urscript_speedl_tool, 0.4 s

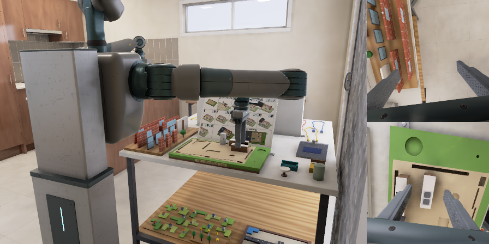R 265 426 1243, 0 100 0, -45 0 -89, 71. L -261 195 1648, 0 100 0, -92 0 39, 128. Base. Camera 478, 0 25 97, 100 2 0

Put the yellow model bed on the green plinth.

speedl(in_tool([0.193, 0.023, -0.086, 0.00, 0.00, 0.02]), a=5) # right
rq_move(113) # right
speedl(in_tool([0.000, 0.000, 0.000, 0.00, 0.00, 0.00]), a=5) # left
rq_move(0) # left
set_base([0.000, 0.000, 0.000])
